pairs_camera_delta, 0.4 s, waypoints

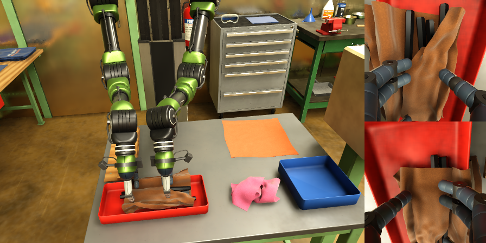R -162 225 874, 4 84 54, -7 -54 84, 37, tips 0 -28 146, 12 26 147, -12 26 147. L -48 215 881, 4 84 54, 8 54 -84, 37, tips 0 28 145, 12 -27 147, -12 -27 147. Base. Camera 1560, -4 -84 -54

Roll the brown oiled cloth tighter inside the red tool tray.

R: position x=+1 y=+16 z=+10 rotation rx=-0.3 ry=+0.0 rz=+0.0 grip=+1 thumb thumb_x=+0 thumb_y=+0 thumb_z=+0 index index_x=+0 index_y=+0 index_z=+0 middle middle_x=+0 middle_y=+0 middle_z=+0 | L: position x=+1 y=+16 z=+10 rotation rx=-0.5 ry=+0.1 rz=+0.0 grip=-1 thumb thumb_x=+0 thumb_y=+0 thumb_z=+0 index index_x=+0 index_y=+0 index_z=+0 middle middle_x=+0 middle_y=+0 middle_z=+0 | base forward=+0 left=+0 turn_left=+0.0
